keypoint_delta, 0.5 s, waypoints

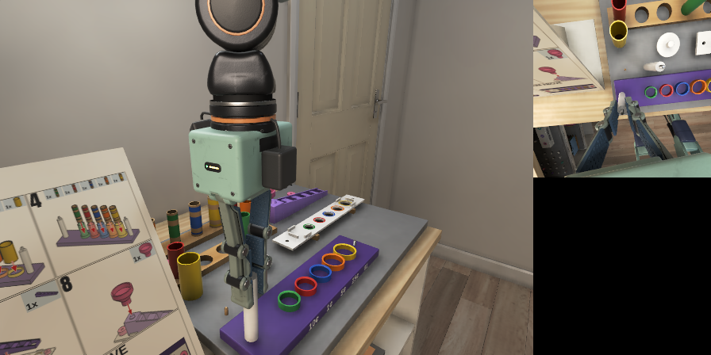R -22 226 293, 0 100 0, 54 0 84, 17. Base. Camera 345, 0 32 95, 100 1 0

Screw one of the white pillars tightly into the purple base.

R500500500488500533512500464 B499500500
